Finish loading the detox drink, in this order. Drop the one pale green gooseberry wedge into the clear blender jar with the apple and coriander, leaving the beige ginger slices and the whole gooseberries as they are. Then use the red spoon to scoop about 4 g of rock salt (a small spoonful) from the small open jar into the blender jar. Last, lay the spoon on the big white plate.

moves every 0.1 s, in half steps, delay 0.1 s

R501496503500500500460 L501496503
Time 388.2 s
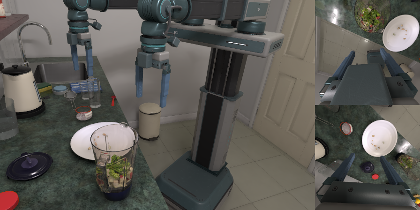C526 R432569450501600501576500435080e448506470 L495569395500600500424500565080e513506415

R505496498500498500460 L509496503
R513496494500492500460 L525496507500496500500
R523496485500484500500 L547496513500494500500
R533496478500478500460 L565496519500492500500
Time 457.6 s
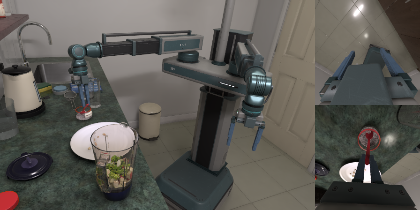C526 R421621483513598485574500567013e434560508 L583623417500600500404500529080e590560441

R504502499511500510500
R506502496513500511500
R509500493514500514500
R510498491516502514500
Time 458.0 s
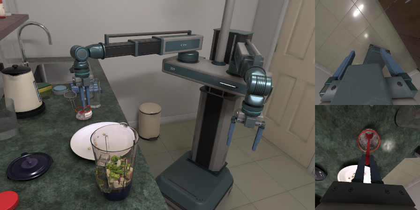C526 R422622483504600495574500567013e440560501 L583623417500600500404500529080e590560441

R512496491519500518500
R512494490522500521500
R516488486524500521500
R517484483526500522500
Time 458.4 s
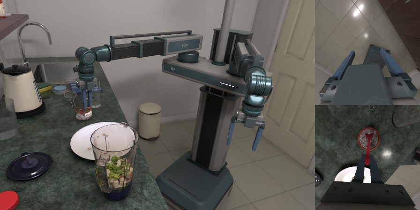C526 R424622480490599510574501567013e450560490 L583623417500600500404500529080e590560441

R517478483527500525500
R516472485527500525500
R513468488527500525500
R509462493527500525500
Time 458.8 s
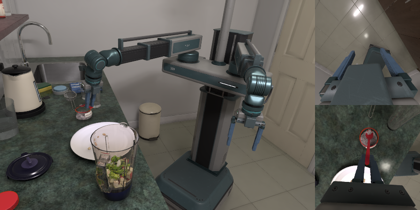C526 R427617477473592529574500567013e461560477 L583623417500600500404500529080e590560441

R508460496526500522500
R505460498523500519500
R502464501519500518500
R501474503513500511500
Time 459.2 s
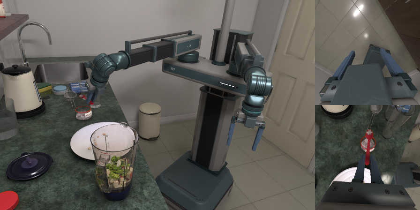C526 R428610475459579545574500567013e469560468 L583623417500600500404500529080e590560441

R501486503506500506500
R499492502
hold
hold
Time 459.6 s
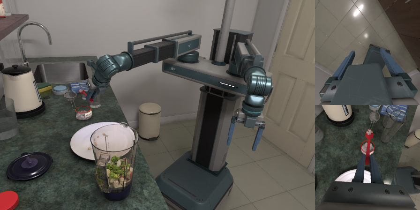C526 R428607475456575549574500567013e470560466 L583623417500600500404500529080e590560441

R501498503
hold
hold
hold
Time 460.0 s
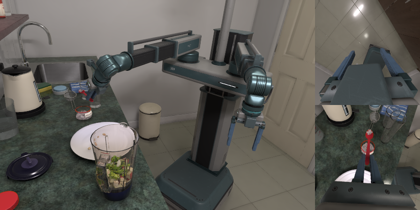C526 R428607475456575548574500567013e470560467 L583623417500600500404500529080e590560441

R499498504
hold
hold
hold
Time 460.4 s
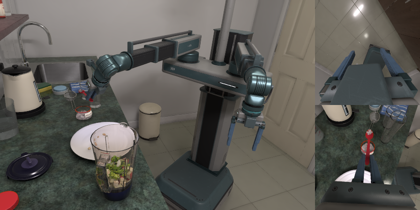C526 R428607476456576548574500567013e469560467 L583623417500600500404500529080e590560441

hold
hold
R501494503 L501494503
R501484503e499488497 L501484503e500488500
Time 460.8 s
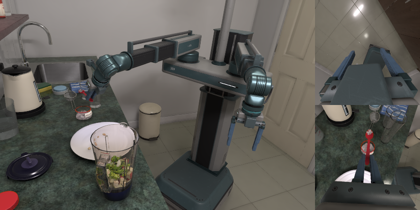C526 R428607476456576548574500567013e470559467 L583623417500600500404500529080e590559441

R502470501e499472497 L501470503e500472500
R502456501e499462496 L499456502e499462497
R501444503e501456496 L499446502e499456497
R501440503e502454494 L502440501e501454498
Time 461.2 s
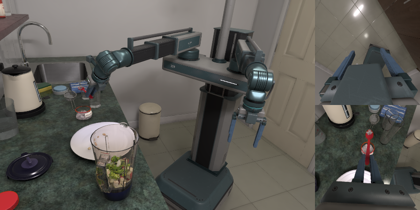C526 R428602475456575549574500567013e470555467 L583617417500600500404500529080e590555441

R501442503e502456494 L502440501e501456498
R499444502e499456496 L501440503e500456500
R499444502e499456497 L499438502e500456500
R499446502e499456497 L499440502e500456500
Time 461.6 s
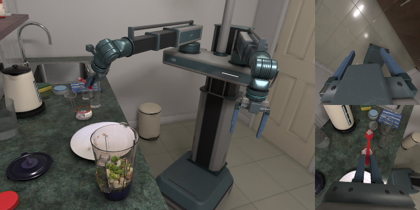C526 R428590476455574550574500567013e470542466 L583606417500600500404500529080e590542441

R501446503e499456497 L501440503e500456500
R501446503e499456497 L501438503e500456500
R501446503e499456497 L501438503e500456500
R501446503e499456497 L501440503e500456500
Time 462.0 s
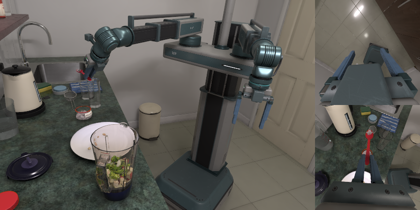C526 R428580476455574550574500567013e470532466 L583596417500600500404500529080e590532441

R501450503e498456499 L501444503e500456500
R501460503e495456502 L501454503e500456500
R499474502e495472502 L501470503e498472499
L499488502
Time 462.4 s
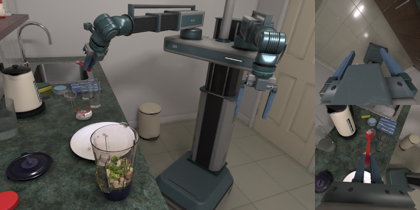C526 R428571476456575549574500567013e470523467 L583587417500600500404500529080e590523441

hold
R501498503
hold
hold
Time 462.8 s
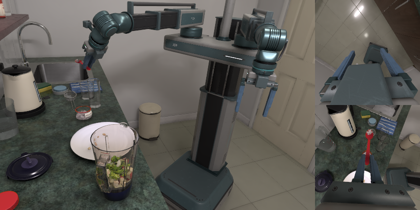C526 R428571475456575549574500567013e470524467 L583586417500600500404500529080e590524441

hold
hold
hold
hold
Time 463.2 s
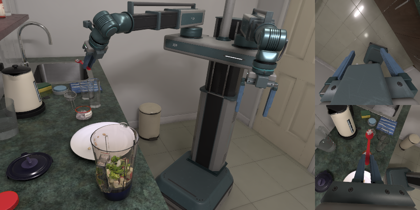C526 R428571476456575549574500567013e470523467 L583586417500600500404500529080e590523441

hold
hold
hold
hold
hold
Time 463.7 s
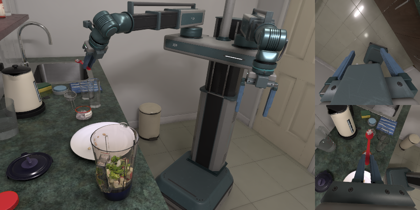C526 R428571476456575549574500567013e470523467 L583586417500600500404500529080e590523441

hold
hold
hold
hold
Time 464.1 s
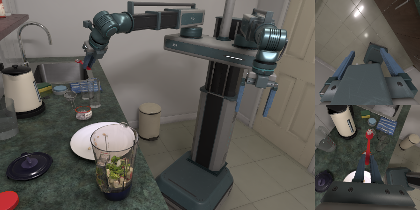C526 R428571476456575549574500567013e470523467 L583586417500600500404500529080e590523441

hold
hold
hold
hold
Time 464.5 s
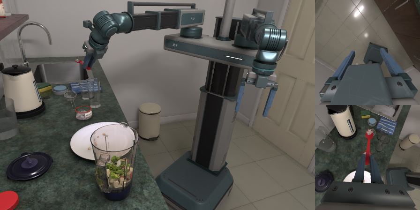C526 R428571476456575549574500567013e470523467 L583586417500600500404500529080e590523441

hold
hold
hold
hold
hold
